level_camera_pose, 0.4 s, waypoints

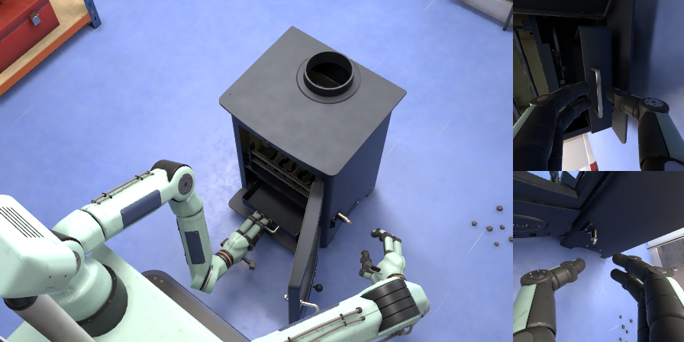R 246 1751 733, -19 56 81, 56 -62 56, 45, tips 0 -34 177, 15 33 178, -15 33 178. L -81 1895 874, 59 34 73, -21 94 -26, 27, tips 0 25 177, 15 -24 178, -15 -24 178. Camera 2017, -4 87 49, 100 5 0
R562938433481556581556438556045t500500500i500500500m500500500 L480974468559534573479594474027t500500500i500500500m500500500

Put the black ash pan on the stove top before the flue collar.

L481973470557543570473590467040t500506500i500493500m500493500
